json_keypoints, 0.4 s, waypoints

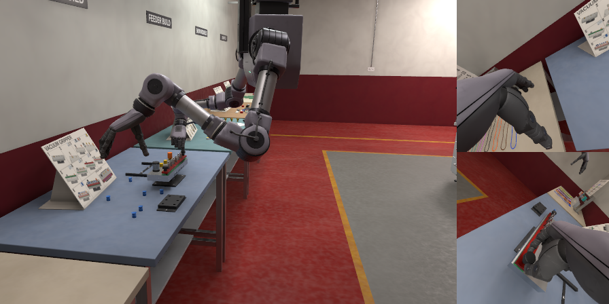R 360 -501 122, 0 0 -100, 11 99 -1, 10, tips 14 29 124, 22 64 125, 5 44 72, -11 40 64, -27 37 58. L 498 375 336, 0 0 -100, -100 0 0, 96, tips 15 12 123, 26 -105 124, 5 -106 125, -16 -106 122, -40 -102 103. Base. Camera 293 1498 615, -9 -97 -24, -100 9 1
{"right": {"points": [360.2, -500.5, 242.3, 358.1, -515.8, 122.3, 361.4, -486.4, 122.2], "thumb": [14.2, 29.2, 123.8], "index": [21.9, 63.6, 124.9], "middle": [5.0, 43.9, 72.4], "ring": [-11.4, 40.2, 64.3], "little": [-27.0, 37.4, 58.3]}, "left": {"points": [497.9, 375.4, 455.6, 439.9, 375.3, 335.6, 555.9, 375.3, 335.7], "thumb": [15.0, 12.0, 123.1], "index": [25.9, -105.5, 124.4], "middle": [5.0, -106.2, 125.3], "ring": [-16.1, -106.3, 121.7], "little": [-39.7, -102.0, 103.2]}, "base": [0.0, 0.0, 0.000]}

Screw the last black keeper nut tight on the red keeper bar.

{"right": {"points": [358.6, -503.7, 242.7, 350.0, -510.0, 122.7, 366.2, -498.3, 122.6], "thumb": [17.9, 49.8, 117.7], "index": [20.9, 43.6, 118.0], "middle": [5.0, 43.9, 68.4], "ring": [-11.4, 40.2, 59.8], "little": [-27.0, 37.4, 54.7]}, "left": {"points": [497.8, 375.2, 455.5, 439.7, 375.2, 335.5, 555.7, 375.2, 335.5], "index": [25.9, -105.4, 124.4]}, "base": [0.0, 0.1, 0.000]}
